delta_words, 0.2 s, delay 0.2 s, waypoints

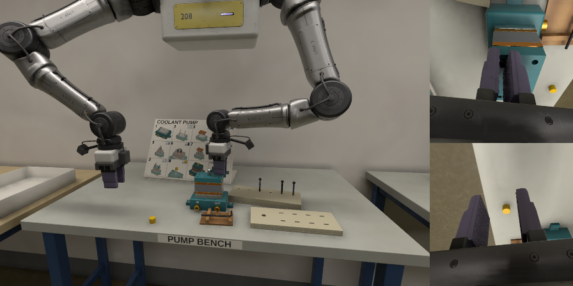R -304 250 641, 0 100 0, 4 0 100, 34. L 17 255 749, 0 100 0, -30 0 -95, 9. Base. Camera 1240, 0 21 98, 100 1 0

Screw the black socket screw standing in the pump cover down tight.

R right 1 up 1 cw 1 L right 1 up 1 cw 1 close 9 B500500500
